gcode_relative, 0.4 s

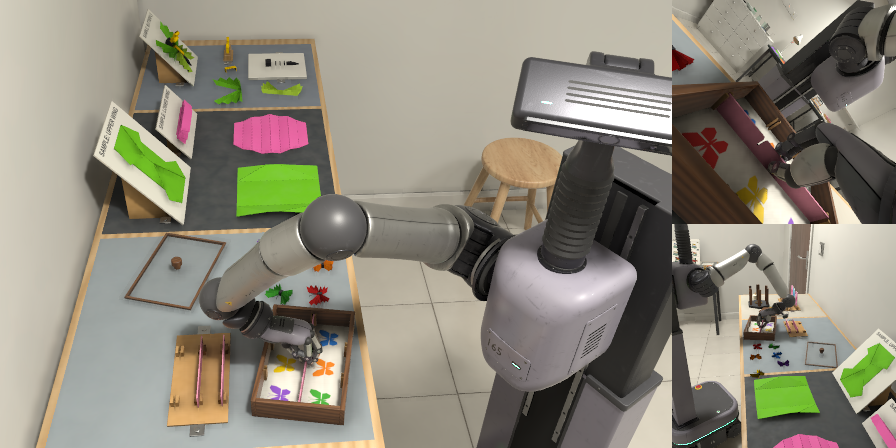R 308 -275 28, -19 19 -96, -75 61 27, 0, tips 13 34 104, 20 46 105, 7 46 106, -8 37 47. Base. Camera 766 401 982, -47 -62 -62, -81 59 3

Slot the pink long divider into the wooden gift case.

G91 G1 X0.1 Y-0.3 Z-0.5 A0.0 B0.0 C0.0 S15.0
M100 (thumb) -0.7 -9.0 1.3
M100 (index) 0.1 5.5 0.2
M100 (middle) -1.0 7.4 -0.3
M100 (ring) 0.0 -0.7 4.2
